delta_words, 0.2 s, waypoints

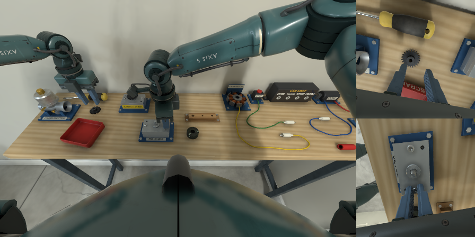R -42 379 297, 0 100 0, -12 0 99, 9. L -341 374 404, 1 100 -1, 100 -1 -1, 34. Base. Head 0 50. Camera 1335, 0 77 64, 100 0 0

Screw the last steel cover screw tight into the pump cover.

R near 1 tipaway 0 close 9 L right 0 B500500500
